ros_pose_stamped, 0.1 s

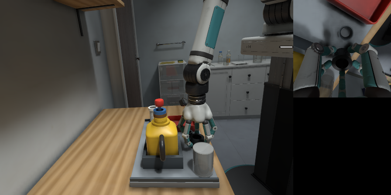R 529 146 51, 0 0 -100, -70 72 0, 60, tips 0 -38 146, 36 -12 146, 22 31 146, -22 31 146, -36 -12 146. Camera 803 677 415, -17 -94 -30, -97 21 -9
pose: {position: {x: 0.5290, y: 0.1462, z: 0.0512}, orientation: {x: 0.377, y: -0.926, z: 0.000, w: 0.001}}
gripper: {position: 0.0601}
thumb: {thumb_x: 0.0000, thumb_y: -0.0382, thumb_z: 0.1462}
index: {index_x: 0.0358, index_y: -0.0118, index_z: 0.1462}
middle: {middle_x: 0.0220, middle_y: 0.0306, middle_z: 0.1460}
ring: {ring_x: -0.0224, ring_y: 0.0311, ring_z: 0.1464}
little: {little_x: -0.0360, little_y: -0.0117, little_z: 0.1461}

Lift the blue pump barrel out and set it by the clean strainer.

pose: {position: {x: 0.5292, y: 0.1465, z: 0.0639}, orientation: {x: 0.377, y: -0.926, z: 0.000, w: 0.001}}
gripper: {position: 0.0612}
thumb: {thumb_x: 0.0000, thumb_y: -0.0387, thumb_z: 0.1462}
index: {index_x: 0.0366, index_y: -0.0122, index_z: 0.1462}
middle: {middle_x: 0.0222, middle_y: 0.0306, middle_z: 0.1461}
ring: {ring_x: -0.0222, ring_y: 0.0313, ring_z: 0.1465}
little: {little_x: -0.0367, little_y: -0.0121, little_z: 0.1462}
